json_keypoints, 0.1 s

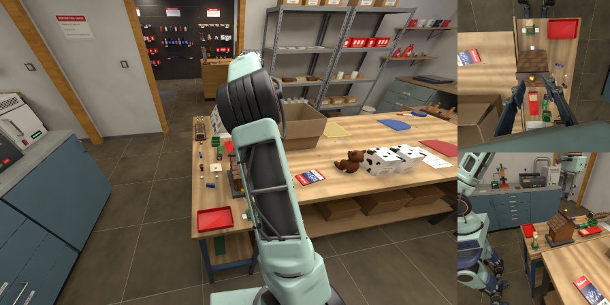R 604 -3 371, 0 1 -100, -31 95 1, 46. Base. Camera 6 127 739, 78 -8 -62, -10 -100 0
{"arm": {"points": [603.6, -4.3, 491.1, 614.3, -34.5, 370.9, 593.7, 27.7, 371.3]}, "base": [0.0, 0.0, 0.000]}

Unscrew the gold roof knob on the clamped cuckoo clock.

{"arm": {"points": [606.5, -4.5, 481.1, 615.1, -35.4, 360.9, 598.9, 28.1, 361.3]}, "base": [-0.2, 0.0, 0.000]}
